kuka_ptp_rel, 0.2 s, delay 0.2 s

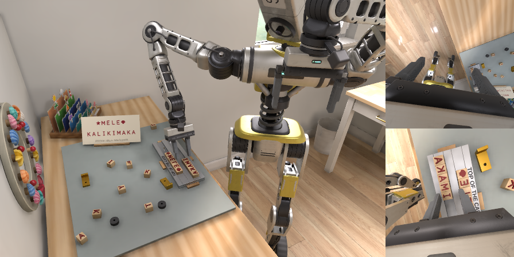R joints 55 118 -118 141 -138 21 7, 163 -346 69, 31 21 -93, 57 -82 1, 41. L joints 136 0 -113 59 -40 98 -127, 442 -13 475, 0 0 -100, 0 -100 0, 110. Torso joints 485. Base. Camera 1026 -171 766, -83 -13 -54, -16 99 0

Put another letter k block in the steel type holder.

R: PTP_REL {A1 -3.43, A2 -3.34, A3 8.96, A4 -5.78, A5 12.11, A6 1.47, A7 -5.53}
R: GRIP(41.0)
L: PTP_REL {A1 0.03, A2 0.05, A3 0.01, A4 0.09, A5 0.00, A6 -0.03, A7 0.03}
